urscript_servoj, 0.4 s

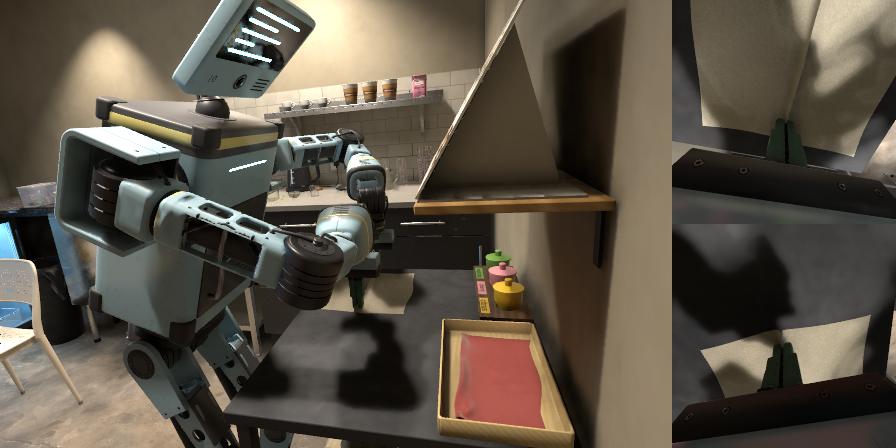R joints 84 3 -89 100 -114 93 7, 343 68 13, 0 0 -100, -100 2 0, 2. L joints 114 59 -124 127 74 -65 -20, 351 267 13, 0 -2 -100, -100 1 0, 2. Torso joints 465. Base. Camera 565 -802 438, -28 93 -24, 96 26 -9
servoj([1.4727, 0.0559, -1.5588, 1.7382, -1.9954, 1.6247, 0.1191]) # right
rq_move(251) # right
servoj([1.9940, 1.0276, -2.1562, 2.2250, 1.2948, -1.1287, -0.3428]) # left
rq_move(251) # left
set_torso([0.465])
set_base([0.000, 0.000, 0.0000])

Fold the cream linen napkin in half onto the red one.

servoj([1.5336, 0.0554, -1.5279, 1.8234, -1.9887, 1.6874, 0.1854]) # right
rq_move(255) # right
servoj([2.0658, 1.0912, -2.1168, 2.3176, 1.3041, -1.1892, -0.3178]) # left
rq_move(255) # left
set_base([0.000, 0.000, -0.0003])
